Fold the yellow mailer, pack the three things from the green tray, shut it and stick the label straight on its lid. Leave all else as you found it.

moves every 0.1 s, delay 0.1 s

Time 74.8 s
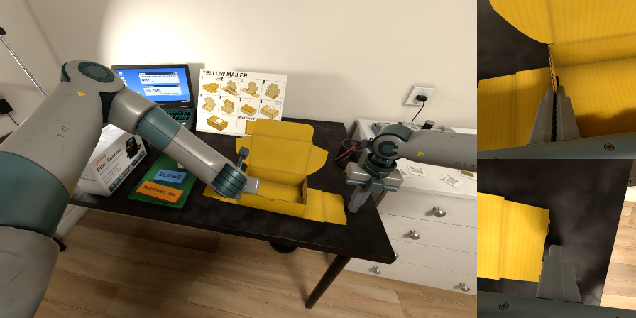C540 R594639350500600501598500478000e647548288 L507638376515575564597500477002e427541349 E512540

hold
R499500501
R499501501
R497506500500501500500
R496510499500502500500
R495511499
R493507500
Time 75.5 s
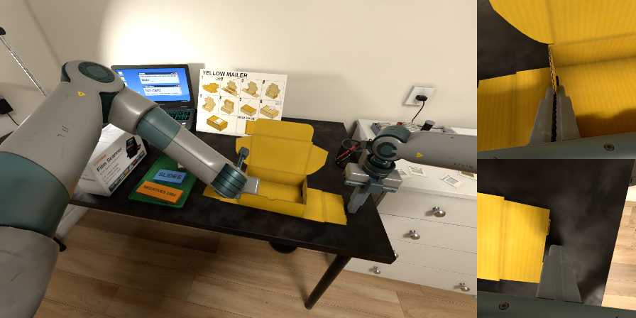C540 R594640350500600501597500477000e646549288 L507638376516575564597500477002e427541349 E512540

R491503502
R488503503
R487502503
R489501503
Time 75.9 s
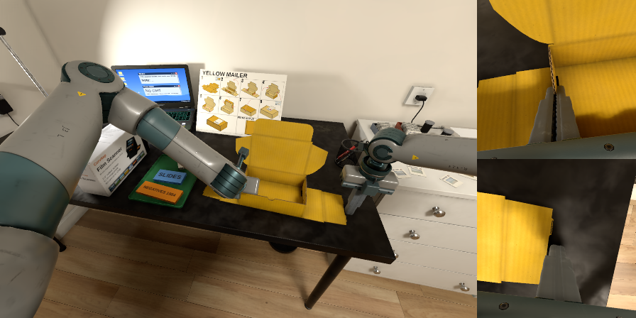C540 R592641350500600501597500476000e645549289 L506638376515575564597500477002e427542350 E512540

R492498503
R492495503500500501500
R492491503
R491487503
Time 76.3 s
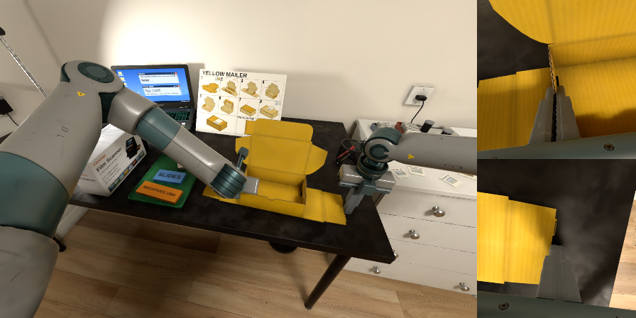C540 R591641350501600500597499476000e644549291 L506638376515575564597500477002e426541350 E512540

R489484503
R487482504
R485481504
R482481505
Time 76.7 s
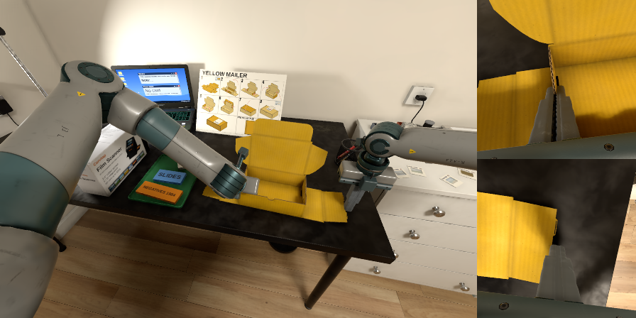C540 R590637351502600500597498476000e644547291 L506638376515575564597500477002e426542350 E512540

R477481507
R473483508e488490512
R468487509e485491515
R465492510e482493518
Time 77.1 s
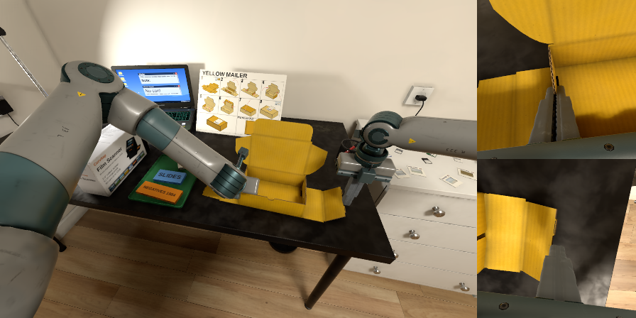C540 R585629352502600500597498476000e641542294 L506639377516575564597500477002e426542350 E512540

R462499510
R463505511
R464508510
R467514509
